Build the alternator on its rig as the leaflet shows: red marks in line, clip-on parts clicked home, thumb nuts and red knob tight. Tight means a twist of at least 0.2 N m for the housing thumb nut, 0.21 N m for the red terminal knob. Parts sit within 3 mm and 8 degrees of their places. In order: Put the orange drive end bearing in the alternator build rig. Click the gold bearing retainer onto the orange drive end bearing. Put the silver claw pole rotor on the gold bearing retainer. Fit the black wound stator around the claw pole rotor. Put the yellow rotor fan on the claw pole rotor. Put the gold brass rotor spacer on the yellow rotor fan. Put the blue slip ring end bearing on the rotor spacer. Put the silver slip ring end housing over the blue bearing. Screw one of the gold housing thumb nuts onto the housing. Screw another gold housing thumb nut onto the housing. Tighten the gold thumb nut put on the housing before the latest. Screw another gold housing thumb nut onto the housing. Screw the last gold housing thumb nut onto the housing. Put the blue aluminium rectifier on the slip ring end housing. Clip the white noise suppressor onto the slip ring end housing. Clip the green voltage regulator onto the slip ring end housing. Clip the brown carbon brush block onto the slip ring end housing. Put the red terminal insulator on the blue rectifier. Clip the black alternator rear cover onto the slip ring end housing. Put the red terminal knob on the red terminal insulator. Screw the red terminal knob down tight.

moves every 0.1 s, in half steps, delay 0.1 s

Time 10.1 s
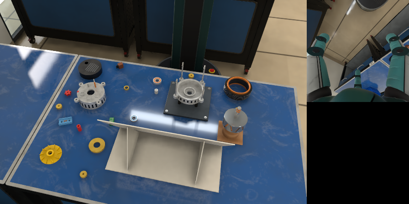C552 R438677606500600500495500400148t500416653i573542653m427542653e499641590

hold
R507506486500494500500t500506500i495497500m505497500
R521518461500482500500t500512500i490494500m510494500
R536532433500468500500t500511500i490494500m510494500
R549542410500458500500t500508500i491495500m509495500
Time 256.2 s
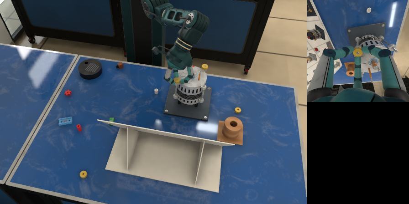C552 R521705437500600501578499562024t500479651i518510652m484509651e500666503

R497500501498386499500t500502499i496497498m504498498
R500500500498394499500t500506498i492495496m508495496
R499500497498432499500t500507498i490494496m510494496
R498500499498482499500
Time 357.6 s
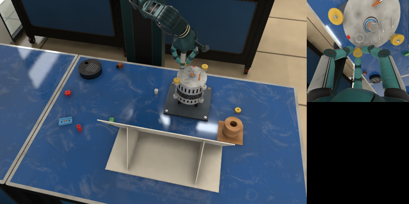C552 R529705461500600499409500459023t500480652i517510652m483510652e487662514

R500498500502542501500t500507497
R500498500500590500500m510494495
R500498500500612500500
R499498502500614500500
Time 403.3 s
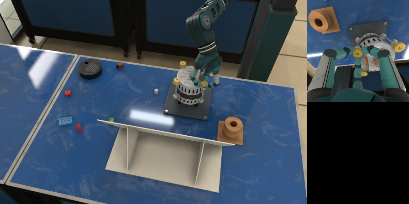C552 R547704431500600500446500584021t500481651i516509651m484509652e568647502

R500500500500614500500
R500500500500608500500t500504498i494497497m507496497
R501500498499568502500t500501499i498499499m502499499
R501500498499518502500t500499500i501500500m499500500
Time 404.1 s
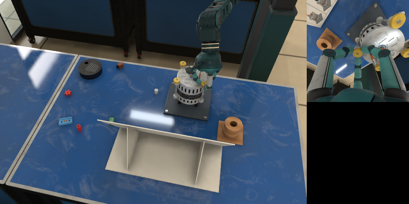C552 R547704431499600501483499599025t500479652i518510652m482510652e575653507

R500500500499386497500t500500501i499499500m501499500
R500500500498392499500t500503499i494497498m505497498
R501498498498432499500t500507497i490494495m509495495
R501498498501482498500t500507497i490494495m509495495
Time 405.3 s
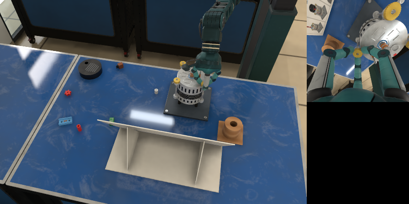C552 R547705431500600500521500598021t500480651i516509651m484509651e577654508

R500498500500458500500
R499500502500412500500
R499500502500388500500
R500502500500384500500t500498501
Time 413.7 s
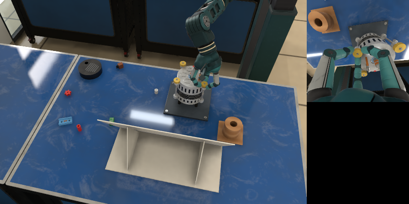C552 R547705431501600500446500584021t500480651i516509651m484509651e568647502

R501500498499614502500i492495496
R501500498499606502500t500504498i494496497m506496497
R501498498499568502500t500501499i498499499m502499499
R500498500499518502500t500499500i501500500m499500500
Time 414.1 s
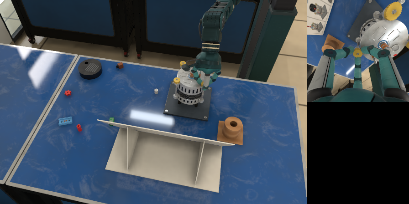C552 R547705431501600500514500599021t500480651i516509651m484509651e577654508

R498500499502458501500t500499500
R499500502502412501500
R499500502500390500500
R498500499500386500500t500498501i501500501m499501501
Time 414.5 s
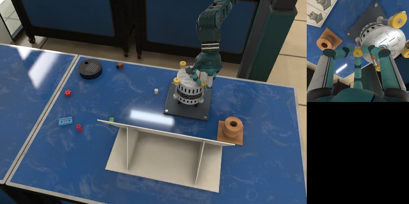C552 R547705431500600501483499599024t500479651i518510652m483510652e575653508

R498500499500386500500t500501500i497498499m503498499
R498500499498392499500t500505499i492496497m507496497
R500498500499432497500t500507497i489494495m510494495
R501498498501482498500
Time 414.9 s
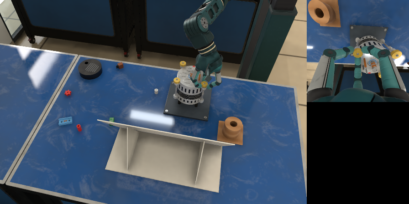C552 R547705431499600500423499563022t500480651i517510652m484509652e567644500

R500498500500542500500
R500498500500588500500
R502498501500612500500
R502500501500616500500i492496496
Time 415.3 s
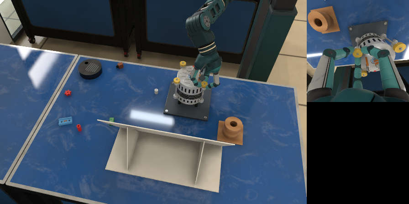C552 R547705431500600501446500584021t500480651i516509651m484509651e568647502

R500500500499614502500
R501498498499606502500t500504499i494497497m507496497
R501498498499568502500t500501500i498499499m502499499
R501498498499518502500t500499500i501500500m499500500
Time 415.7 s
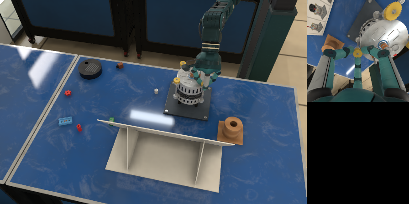C552 R547705431501600500521500598021t500480651i516509652m484509652e577654508

R500500500502458501500
R499500502502412501500
R497500501500390500500
R498500499498386499500t500499501
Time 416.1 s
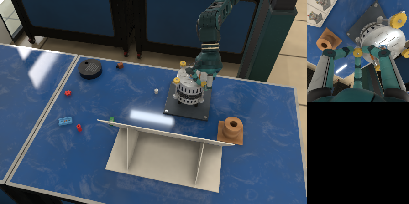C552 R547705431500600501493499600024t500479651i518510652m483510652e575653507

R500500500499384497500t500502500i495497498m505497498
R500500500499392497500t500505498i491495496m509495496
R500498500499432497500t500507497i490494495m510494495
R501498498501482498500
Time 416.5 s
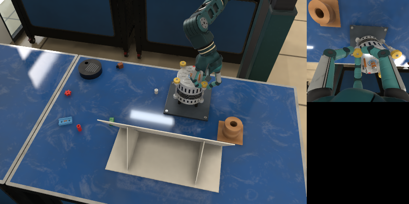C552 R547705431500600500419500558021t500480651i516509651m484509651e567644500

R500500500502542501500t500505498
R502500501502588501500
R502498501500612500500
R502500501500616500500
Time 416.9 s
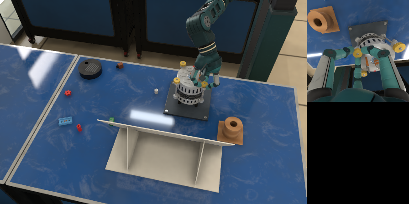C552 R547705431500600501437499578021t500480651i516509651m484509651e568647502

R502500501499614502500
R501498498499606502500
R501498498497570501500
hold
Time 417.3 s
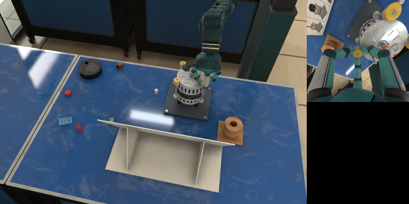C552 R547705431501600500520500598021t500481651i516509651m484509651e577654508

hold
hold
Rt500502499i496498498m505497498
R500498500502492501500t500499500i499500500m501500500
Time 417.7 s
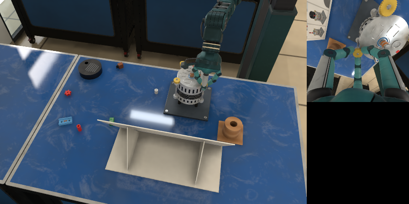C552 R547705431501600499525500597021t500481651i516509651m484509651e578655509

R500500500502452501500i501500500m499500500
R500500500502412501500
R499500502500390500500
R497500501499386497500t500499501
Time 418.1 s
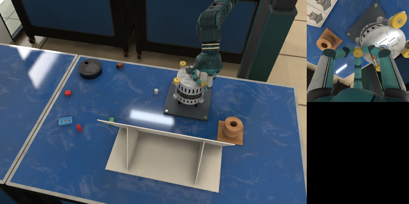C552 R547705431499600501483499599024t500479651i518510652m483510652e575653508

R498500499499386497500t500502499i495497498m504497498
R499500497498394499500t500506498i491495496m508495496
R501498498498432499500i490494496m510494496
R500498500500482500500t500505498
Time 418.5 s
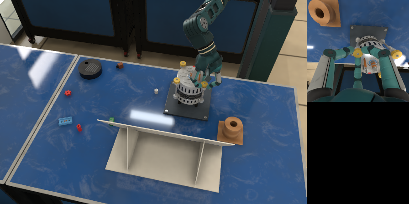C552 R547705431500600500419500558021t500481651i516509651m484509651e567644500

R500500500502542501500
R500500500502590501500
R502500501500612500500t500504499i494497497m508495496
R502500501499614502500t500504498i492496496m509495495
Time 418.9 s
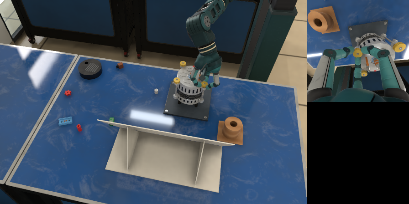C552 R547705431500600501438499578021t500480651i516509651m484509652e568647502

R500500500499614502500t500505498i491495496
R501500498499606502500t500504498i493496497m507496497
R501500498499568502500t500501500i498499499m502499499
R500500500499518502500t500499500i501500500m499500500
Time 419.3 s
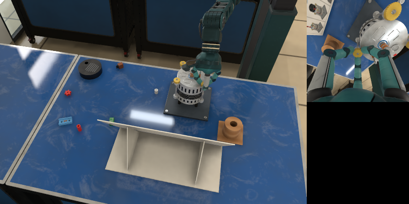C552 R547705431500600501514499599021t500480651i516509652m484509651e577654508

R500500500500458500500
R500500500500412500500t500499500
R498500499500390500500
R498500499500386500500t500499501
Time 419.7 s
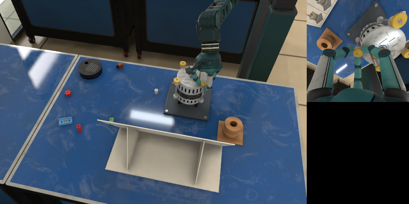C552 R547705431500600500483500599024t500479651i518510652m483510652e575653508

R498500499500384500500t500502499i495497498m504498498
R500500500499392497500t500506498i491495496m508495496
R500498500499432497500t500507497i490494495m510494495
R500498500501482498500m509495496
